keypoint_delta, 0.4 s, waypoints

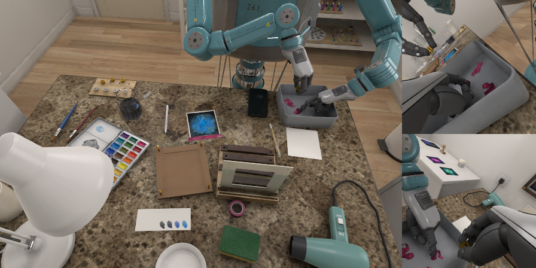R 325 540 603, 20 98 4, 20 0 -98, 7, tips 14 34 125, 25 54 126, 6 58 126. L 436 663 600, -7 100 0, 100 6 7, 0, tips 32 -78 94, 29 -110 121, 6 -40 64. Base. Camera 672, 0 80 60, 100 0 0

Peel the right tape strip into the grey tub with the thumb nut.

R456503482488501497493501513t502516495i498492497m500491496 L501490500504499501504500501t500500500i500502502m500501500 B500500500
